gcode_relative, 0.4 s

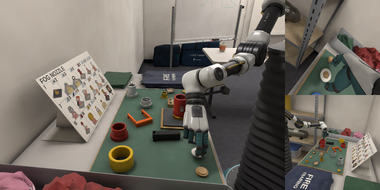R 618 -110 57, 2 2 -100, 71 71 3, 61, tips 15 9 124, 24 85 125, 7 85 125, -10 40 66, -21 39 60. Base. Camera 1085 192 490, -55 -72 -42, -79 62 -2

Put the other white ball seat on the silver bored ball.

G91 G1 X-4.4 Y1.6 Z-24.5 A-0.6 B-0.2 C-0.4 S62.0
